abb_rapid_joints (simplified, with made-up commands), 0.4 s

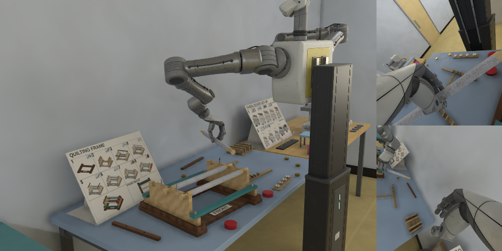R joints 63 106 -58 121 113 -49 -11, 534 -427 533, -1 0 -100, 77 64 0, 31, tips 15 27 134, 25 74 136, 6 74 136, -11 74 131. L joints 68 61 -96 122 104 -38 -61, 438 153 221, 1 0 -100, 46 89 0, 19, tips 15 -30 134, 25 -65 135, 7 -65 135, -11 -65 131. Torso joints 931. Base. Camera -819 1605 739, 69 -68 -22, -71 -71 -3
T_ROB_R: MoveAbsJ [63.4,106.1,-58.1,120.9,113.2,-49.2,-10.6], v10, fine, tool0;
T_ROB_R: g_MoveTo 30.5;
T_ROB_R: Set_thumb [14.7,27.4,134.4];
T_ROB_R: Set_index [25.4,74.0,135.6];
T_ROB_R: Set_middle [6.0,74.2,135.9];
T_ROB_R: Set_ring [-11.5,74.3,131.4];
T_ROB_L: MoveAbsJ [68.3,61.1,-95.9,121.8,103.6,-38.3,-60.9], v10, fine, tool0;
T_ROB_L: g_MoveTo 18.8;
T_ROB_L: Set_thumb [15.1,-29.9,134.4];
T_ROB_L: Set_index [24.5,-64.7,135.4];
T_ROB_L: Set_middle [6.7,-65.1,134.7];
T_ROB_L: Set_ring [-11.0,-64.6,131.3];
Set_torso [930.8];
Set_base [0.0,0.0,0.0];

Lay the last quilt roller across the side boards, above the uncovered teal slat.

T_ROB_R: MoveAbsJ [63.2,106.0,-58.3,120.9,113.0,-49.0,-10.6], v10, fine, tool0;
T_ROB_R: g_MoveTo 30.6;
T_ROB_R: Set_thumb [14.8,26.8,134.4];
T_ROB_R: Set_index [25.3,74.3,135.8];
T_ROB_R: Set_middle [6.0,73.7,135.9];
T_ROB_L: MoveAbsJ [69.2,69.2,-91.5,120.2,117.8,-56.5,-87.6], v300, fine, tool0;
T_ROB_L: g_MoveTo 4.1;
T_ROB_L: Set_thumb [16.1,-47.9,129.4];
T_ROB_L: Set_index [23.8,-55.0,132.3];
T_ROB_L: Set_middle [6.5,-60.8,132.9];
T_ROB_L: Set_ring [-11.0,-62.1,130.4];
Set_torso [932.7];
Set_base [0.2,0.1,0.0];
